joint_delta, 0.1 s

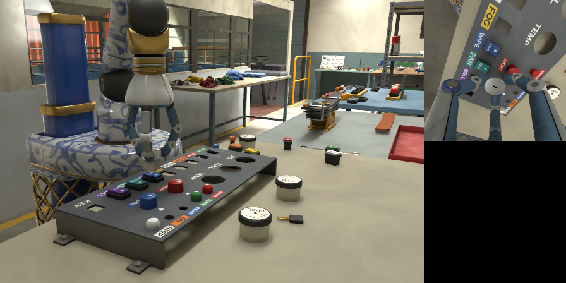R joints 30 24 -13 96 6 60 -44, 414 -303 128, 0 0 -100, 100 -2 0, 33, tips 0 -25 146, 21 12 146, -21 12 146. Torso joints 495. Base. Camera 847 -855 322, -46 85 -24, 88 48 1

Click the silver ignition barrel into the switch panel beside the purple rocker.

R565546492435509516426485t500506498i490495496m510495496 B500500500
